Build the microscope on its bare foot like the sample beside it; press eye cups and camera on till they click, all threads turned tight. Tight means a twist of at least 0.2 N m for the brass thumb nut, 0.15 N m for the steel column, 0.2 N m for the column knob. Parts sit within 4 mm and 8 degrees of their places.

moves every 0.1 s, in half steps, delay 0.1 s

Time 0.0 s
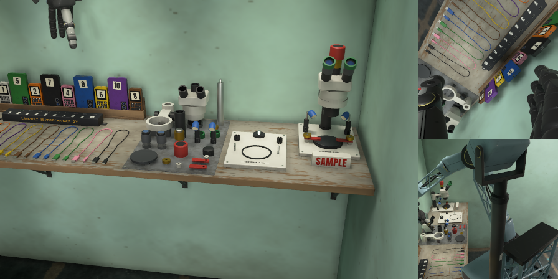C525 R376591663500600500455500589152t500408676i530590678m500590678r470590678e338458574

hold
B500500498
B500500492
B500500483
B500500473
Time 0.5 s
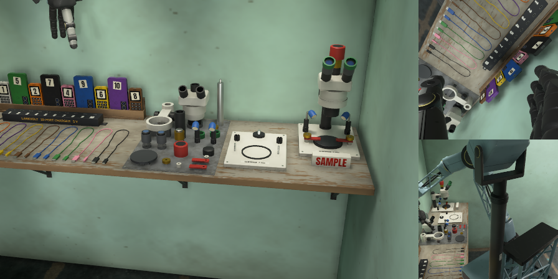C525 R378591661500600500457500590152t500408676i530590678m500590678r470590678e339458572

R503500499 B500500465
B500500457
R501500496 B500500450
B500500442
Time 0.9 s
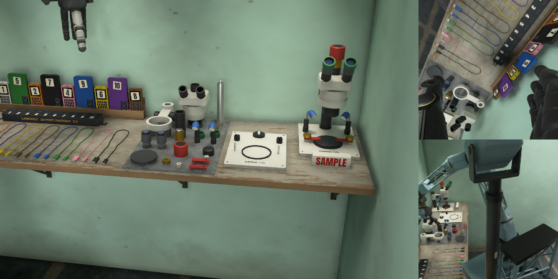C525 R392591649500600500468500595152t500408676i530590678m500590678r470590678e343458566

B500500436
R503500499 B500500430
B500500426
B500500421
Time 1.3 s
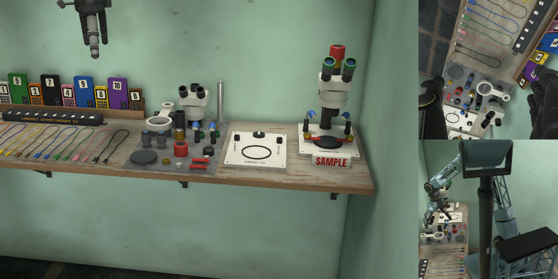C525 R410591630500600500483500599152t500408676i530590678m500590678r470590678e347458557

B500500418
B500500416
B500500416
B500500415
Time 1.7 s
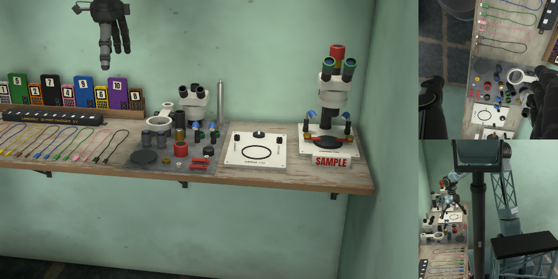C525 R430591594500600500509500600152t500408676i530590678m500590678r470590678e351458538

B500500416
B500500418
B500500421
B500500424
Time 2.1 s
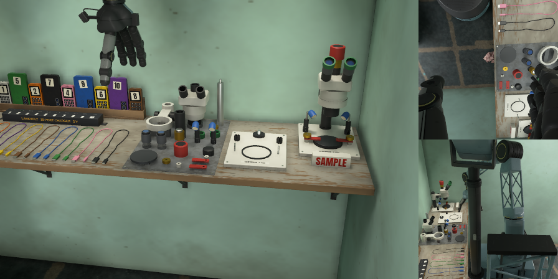C525 R440591558499600500532500595152t500408676i530590678m500590678r470590678e350458522

B500500428
B500500434
B500500440
R499498502 B500500448
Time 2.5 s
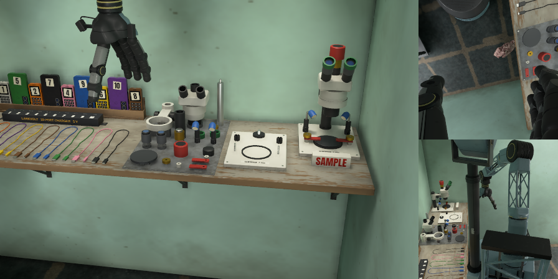C525 R442591532500600500547500588152t500408676i530590678m500590678r470590678e348458512

B500500455
B500500463
R499500502 B500500471
B500500480
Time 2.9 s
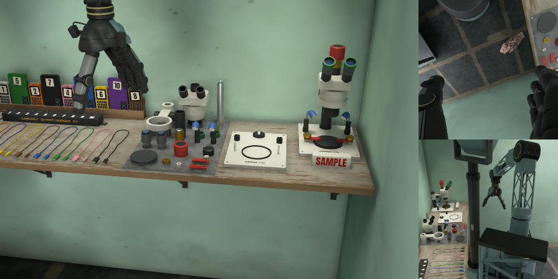C525 R440591511500600500558500581152t500408676i530590678m500590678r470590678e343458502

B500500489
R501500503
hold
hold
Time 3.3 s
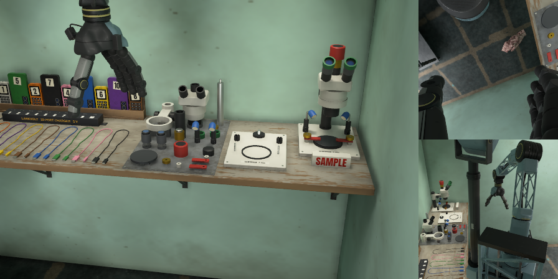C525 R440591508500600500560500580152t500408676i530590678m500590678r470590678e343458501

hold
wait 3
R501502498498500499500
R501504496496500499500
R500504494494498498500
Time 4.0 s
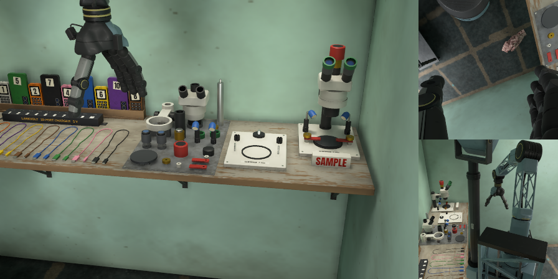C525 R440591508500600500560500580152t500408676i530590678m500590678r470590678e343458501

R501504492495498496500
R501504492493498495500
R503506491491498495500
R503508491491498497500
